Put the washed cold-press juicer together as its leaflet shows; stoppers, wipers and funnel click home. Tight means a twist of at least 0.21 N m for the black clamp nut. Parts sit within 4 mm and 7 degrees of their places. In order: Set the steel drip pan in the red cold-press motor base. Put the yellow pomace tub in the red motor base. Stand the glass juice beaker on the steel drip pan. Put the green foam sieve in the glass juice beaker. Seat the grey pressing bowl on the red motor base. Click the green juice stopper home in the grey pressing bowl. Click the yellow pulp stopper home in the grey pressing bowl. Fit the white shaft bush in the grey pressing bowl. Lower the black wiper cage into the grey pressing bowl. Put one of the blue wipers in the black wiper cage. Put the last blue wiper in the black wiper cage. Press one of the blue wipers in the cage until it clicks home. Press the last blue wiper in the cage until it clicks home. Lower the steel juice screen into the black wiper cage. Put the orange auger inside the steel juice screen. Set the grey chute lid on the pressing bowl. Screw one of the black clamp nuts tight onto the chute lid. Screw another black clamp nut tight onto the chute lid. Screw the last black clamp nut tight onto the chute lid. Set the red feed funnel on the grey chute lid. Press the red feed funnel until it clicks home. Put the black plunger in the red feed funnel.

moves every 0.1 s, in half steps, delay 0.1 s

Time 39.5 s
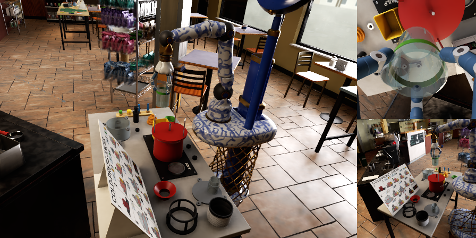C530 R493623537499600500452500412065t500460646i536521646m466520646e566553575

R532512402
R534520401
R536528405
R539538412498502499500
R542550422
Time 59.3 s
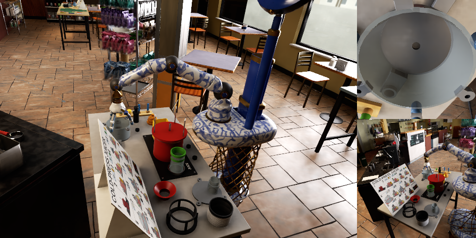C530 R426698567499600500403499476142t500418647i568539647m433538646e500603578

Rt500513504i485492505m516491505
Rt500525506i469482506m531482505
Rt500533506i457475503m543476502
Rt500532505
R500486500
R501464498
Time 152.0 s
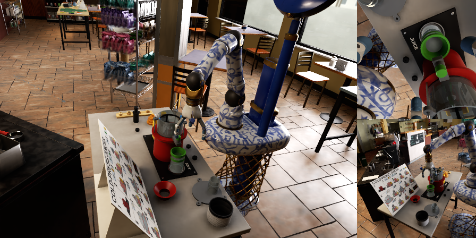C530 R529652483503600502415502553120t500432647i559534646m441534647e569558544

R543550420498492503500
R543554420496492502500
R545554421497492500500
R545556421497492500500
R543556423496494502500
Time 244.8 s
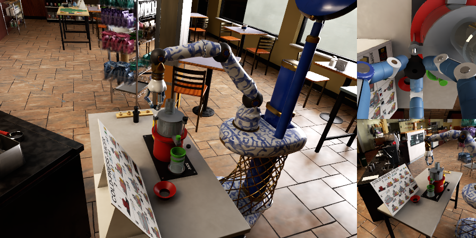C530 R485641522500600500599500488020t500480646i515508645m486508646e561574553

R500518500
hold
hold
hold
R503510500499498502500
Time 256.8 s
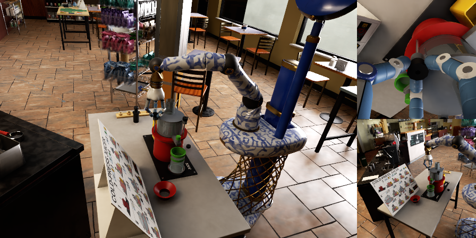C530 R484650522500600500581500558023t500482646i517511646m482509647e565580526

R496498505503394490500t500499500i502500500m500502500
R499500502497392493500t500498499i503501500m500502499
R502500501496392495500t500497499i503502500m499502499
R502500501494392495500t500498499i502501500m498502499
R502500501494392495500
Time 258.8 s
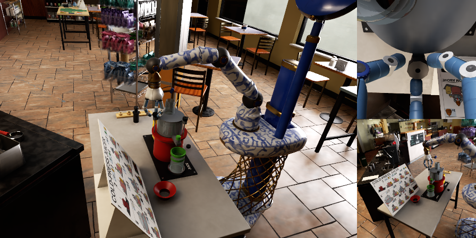C530 R484650523504600505495505400033t500475646i521512646m478512647e558579544

R502500501494392495500
R500500500494392495500
R498500499494394495500
R500500500495394496500
R502500501492394504500
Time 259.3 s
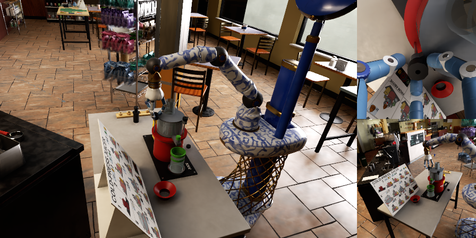C530 R484650523504600504588499452033t500475646i521512646m478512647e556579550

R502498501489402509500
R502498501493438507500
hold
R500500500
hold
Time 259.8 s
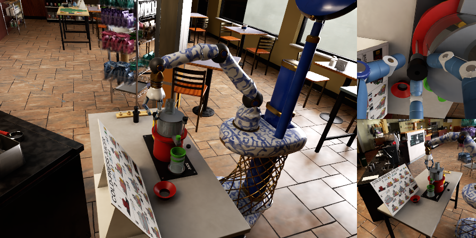C530 R484650523499600500600501498033t500475646i521512646m478512647e559576555

hold
hold
Rt500504500i496498500m504498500
R500500500500504500500
Ri496498500m504498500
R500500500500506500500t500504501i496498500m500501500
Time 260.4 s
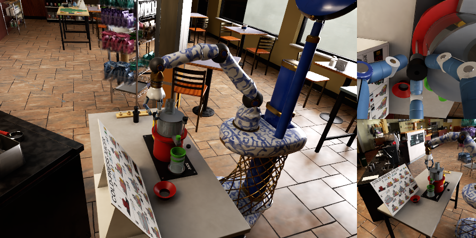C530 R484650523499600500600501496027t500479646i518510647m481511647e559576555

R500498500500508500500i499500500m499500500
R500500500500514500500t500504501i501500500
R500500500498550499500t500501499i498499499m503498499
R500500500498586499500t500505498i492496497m508496497
R500500500500602500500t500508496i488493495m512493495
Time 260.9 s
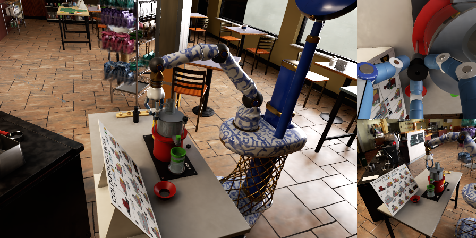C530 R484650523499600500591501459023t500482647i517509647m482511647e559576553

R500498500500606500500t500511495i484492492m514492493
R500498500500606500500t500511494i483493491m514490492
R500498500500604500500i481493491m514489492
R498498499500606500500i481494491
R498498499500606500500
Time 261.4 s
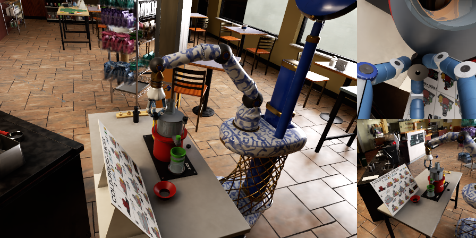C530 R484650523499600500524500403021t500484646i517507646m483511646e561575549

R497498500500606500500t500511495
R497498500500606500500
R496498499500606500500
R496498499500606500500
R496498502500606500500i480496491m513490493
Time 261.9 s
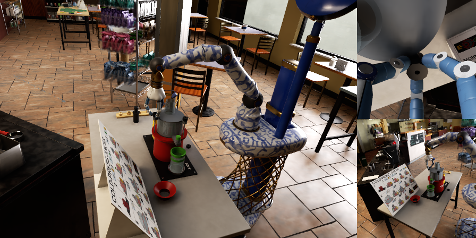C530 R484650523499600500431499428021t500483646i517506646m484510646e562575544

R496498502500606500500
R495498504500608500500
R495498504502606501500
R496498505502606501500
R496498505500606500500
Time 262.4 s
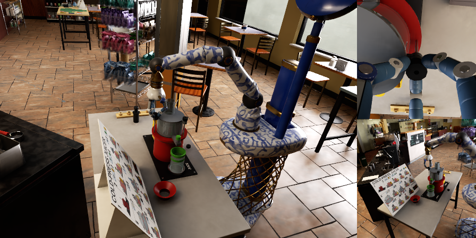C530 R484650522499600500402499520021t500482646i516507646m483509646e563575539

R496498505500606500500
R498498506502606501500
R498500506502608501500
R498500506500608500500i482497491m514491491e505508476
R500498507500606500500
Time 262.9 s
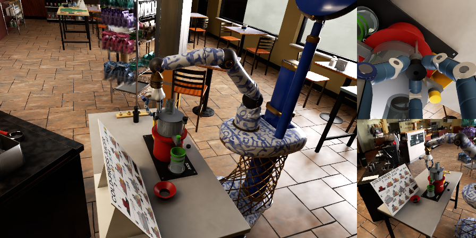C530 R484650522499600500465500594021t500482646i515507646m482508646e564577534

R501498506500606500500
R501498506500606500500
R502498504501606498500i484495492m516492492
R502498504501606498500
R500498503501600498500
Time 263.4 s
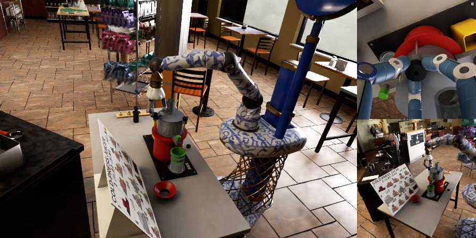C530 R484650523499600499568501573021t500482646i514508646m481508646e565579528

R502498501500562500500
R502498501502522501500
Rt500509496i487496494m515493493
Rt500511495i485495492m516492492
R502498501500498500500t500509496i488495494m513493494
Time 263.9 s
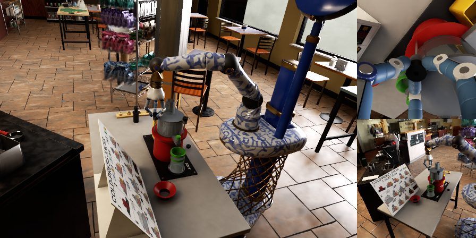C530 R484650523499600500586501551021t500483646i515508646m481508646e565580526

R502498501500496500500t500503499i496498498m505498498
R502498501501488498500t500499500i501500500m499500500
R503498500503452492500t500499500i501501500m499501500
R501498498507414487500t500499500i501501500m499501500
R501500498503396490500t500499500i502502500m498502500
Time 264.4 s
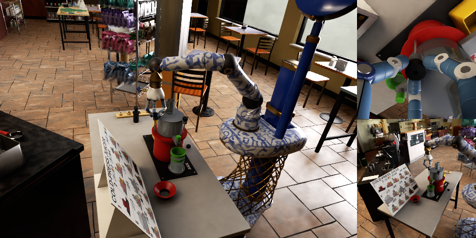C530 R484650523503600503562496578025t500479647i516509646m479509646e563581528

R503502500497394493500t500498499i503502500m497502500
R502498501494394495500t500498499m498501500
R500498500494394495500m501500500
R500500500495394496500
R500500500495392496500
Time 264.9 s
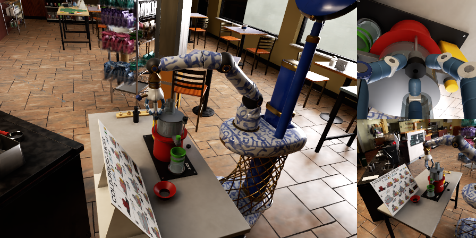C530 R484650523504600505466497594030t500477646i519511646m478510646e561580533

R500500500494392495500t500499500i502501500m501501500
R500498500494394495500
R500498500494394495500
R500500500495394494500m500501500
R500500500496392495500e496500509
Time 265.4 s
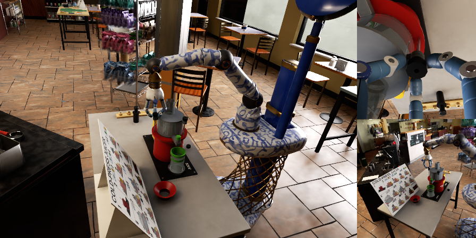C530 R484650523504600504402503521032t500476646i521512646m479511646e560579538

R500500500495394496500
R501500498494394495500m500501500
R499500502494392495500
R499498502494392495500
R500498500495394494500
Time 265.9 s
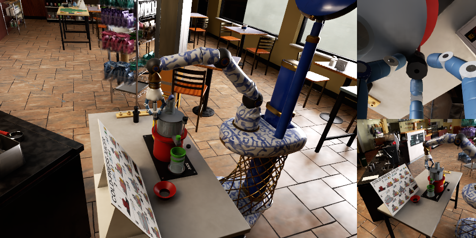C530 R484650523504600504431506428032t500476646i521512646m479512646e559578542

R500500500496394495500
R500500500495392496500
R503500500494392495500
R502500501494394495500
R500500500494394495500
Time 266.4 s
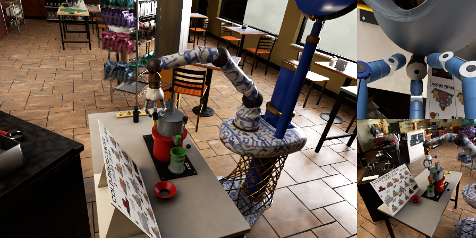C530 R484650523504600504516504401032t500476646i521512646m479512646e558578546

R500498500494394495500
R500500500495394496500
R500500500495394496500
R500500500492392501500
R502500501489400509500
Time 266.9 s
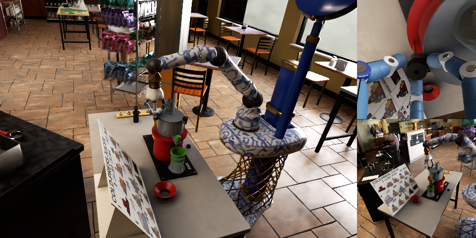C530 R484650523504600504592498461032t500476646i521512646m479512646e556579551

R503498502491438509500
hold
R498500499500498500500
hold
Rt500502500i498499500m502499500
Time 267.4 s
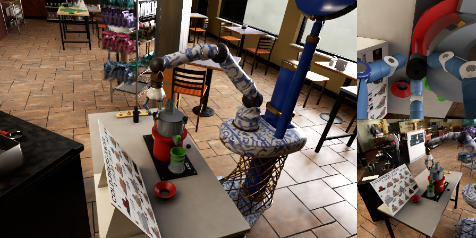C530 R484650523499600500600501498032t500476646i521512646m479512646e559576555

R500500500500502500500t500504500i496498500m504498500
R500500500500504500500
R500500500500504500500t500504500i496498500m504497500
R500500500500506500500t500504500i496498500m504497500
R500500500500508500500t500501500i499499500m501499500
R500500500500514500500t500504498i493496497m507496497
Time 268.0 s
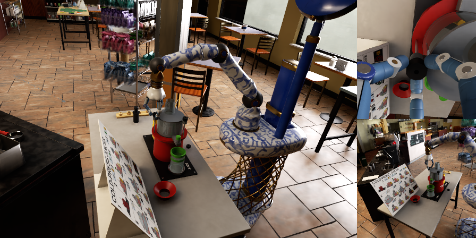C530 R484650523499600500600501495024t500480647i517510647m483510647e559576555

R500500500500550500500t500509496i487493493m513492493
R500500500500586500500t500511495i485493492m514491492
R500498500500602500500t500508496i487495493m511492493
R500498500500606500500t500509496i486494493m512491493
R500498500500606500500t500510495i484494492m514490492
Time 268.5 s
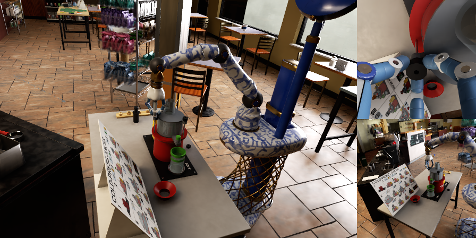C530 R484650523499600500582501442021t500482646i517508646m484510646e560575552

R500498500500608500500t500511495
R499498502500608500500
R499498502500606500500m515490491
R500498500500606500500
R500498500500606500500
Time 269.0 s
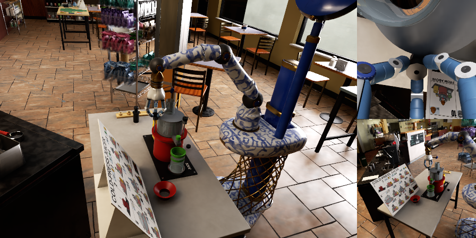C530 R484651523499600500484500401021t500482646i516508646m484510646e561575547

R499498502500606500500
R499498502500606500500
R499498502500608500500i483494491m514489491
R499498502500606500500
R499498502500606500500e506502475
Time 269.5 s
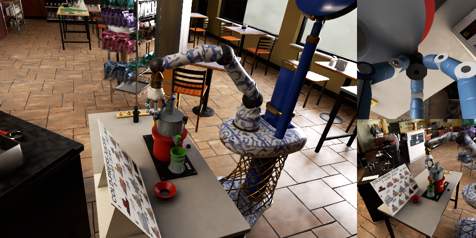C530 R484651522499600500408499461021t500482646i516508646m484510646e563575542

R499498502500606500500
R500498503500608500500
R500498503500606500500
R500498503500606500500
R500498503500606500500i483495492m514490492
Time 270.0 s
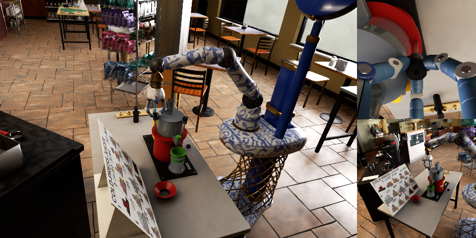C530 R484651522499600500413500548021t500482646i516508646m484510646e564576537

R500498503500606500500
R500498503500606500500
R500498503500606500500
R500498503501606498500
R502498501501606498500
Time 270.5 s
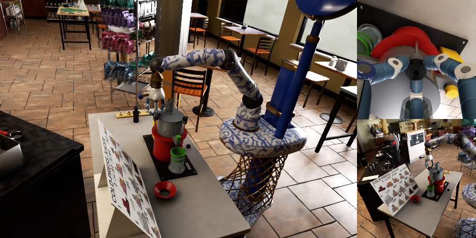C530 R484651522499600499505501600021t500481646i516509646m483509646e564578531

R502498501502606501500
R502498501500606500500
R502498501500600500500
R502498501500562500500
hold
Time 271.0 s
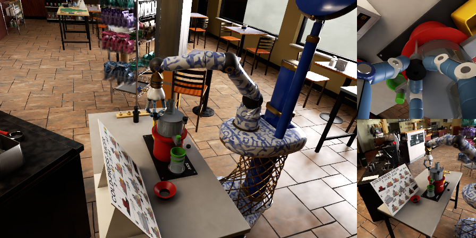C530 R484651523499600500581501559021t500481646i515509646m483509646e565579527

hold
Ri485495492m516491491
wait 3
R503496500
hold
hold
Rt500506497i492497496m508495496
R500496500501490498500t500499500i499500500m501500500
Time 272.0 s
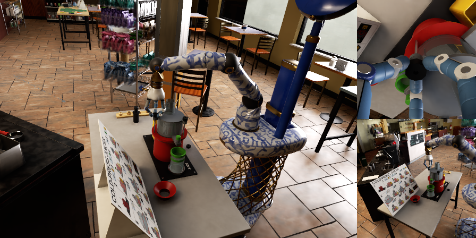C530 R484651523499600500585501552021t500481646i515509646m483509646e566579526

R501496498505452494500i501500500m499500500
R500498497507414487500t500499500i501501500m499501500
R500498500503396490500t500499500i501501500m498501500
R499500502497392493500t500498500i502501500m498502500
R500500500495394496500
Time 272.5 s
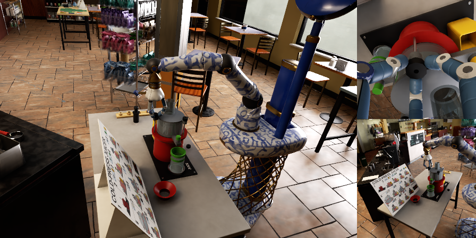C530 R484650523504600504535494593027t500479646i517511646m481510647e562581529

R500500500494394495500i502500499
R500498500494394495500
R500498500494394495500t500499500i502501500m499501500
R500500500494394495500
R500500500495394496500t500499500e497498510
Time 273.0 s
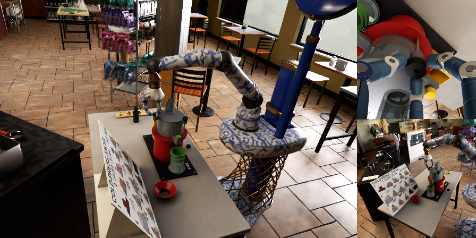C530 R484650522504600504432500573031t500476646i520512646m479512647e561579535

R500500500495394496500
R500498500495392494500
R500498500495392494500
R502500501494394495500
R502500501494394495500
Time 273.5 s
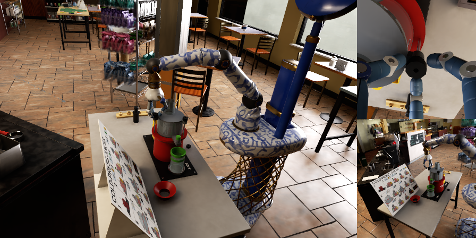C530 R484650522504600504402505480032t500476646i521512646m479512647e560579539

R500500500494394495500
R498500499495392496500
R500500500495392496500
R502500501494394495500
R500498500495394494500
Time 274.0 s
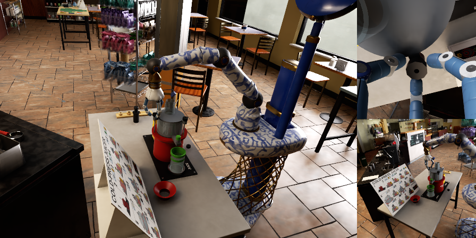C530 R484650523504600504465505406032t500476646i521512646m479512647e559578544

R500498500495392496500
R500500500495394496500
R500500500494394495500
R500500500494394495500
R500500500495394496500
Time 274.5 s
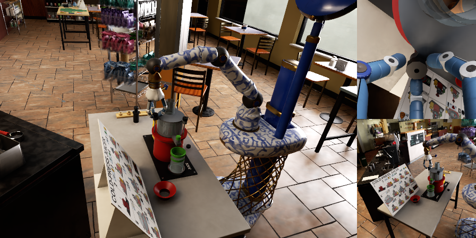C530 R484650523504600504562501421032t500476646i521512646m479512647e557579549

R502500501495394496500
R502500501492394501500
R502500501490400507500
R502498501493438507500
hold
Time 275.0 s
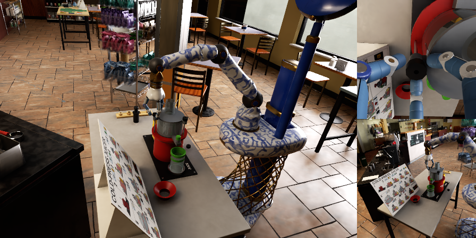C530 R484650523499600500600501497032t500476646i521512646m479512647e558576555

hold
R501500498500500500500
Rt500503500i499499500m503499500
R500500500500502500500t500505500i497498500m505498500
R500498500500504500500
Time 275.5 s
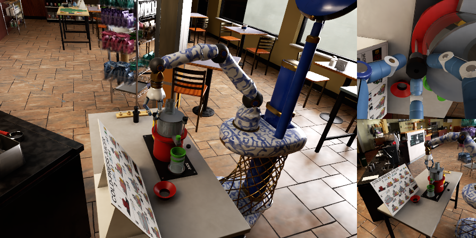C530 R484650522499600500600501498030t500477646i520512646m480512647e558576555

R500498500500506500500t500505500i496498500m505497500
R500500500500506500500t500499500m505497500
R502500501500506500500t500502499i499500500m501499499
R502500501500514500500t500513494i486492492m515491491
R499500502500550500500t500525487i473485482m528484480
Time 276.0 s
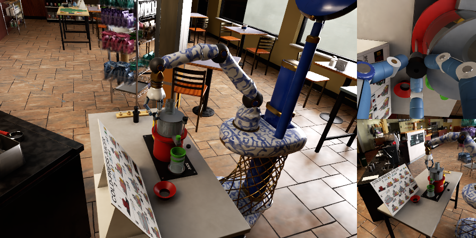C530 R484650522499600500600501492024t500479647i518510647m483510647e558576555

R499500502500588500500t500532480i465480471m535479470
R500498500500604500500t500530481i466481472
R502498501500606500500i465482473
R502498501500606500500t500528482i465485473m532476471
R501498498500606500500i464486473m532475471
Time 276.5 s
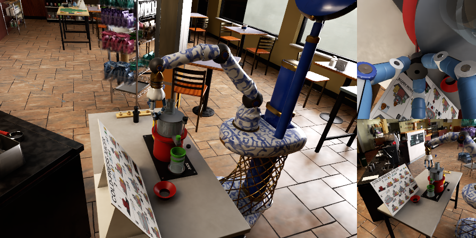C530 R484651523499600500552500414019t500483645i517506645m487512646e560575551

R500498500500608500500
R500496500500606500500
R500496500500606500500i463487473m531474471
R500498500500606500500
R500498500500606500500
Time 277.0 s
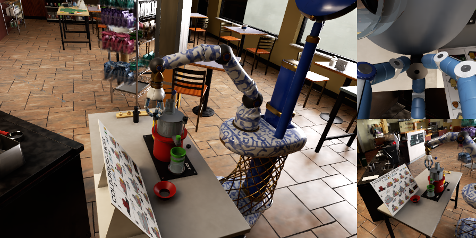C530 R484651523499600500464500407019t500483645i517506645m486511646e561575547

R500496500500606500500
R498496499500608500500
R498498499500608500500e506502475
R499498502500606500500i463488473m532474471
R499498502500606500500
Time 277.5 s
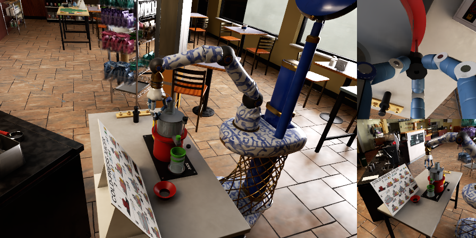C530 R484651522499600500400499492019t500483645i516507645m486511646e563575540

R499496502500606500500
R499496502500606500500
R499498502500608500500
R500498503500608500500
R500498503500606500500
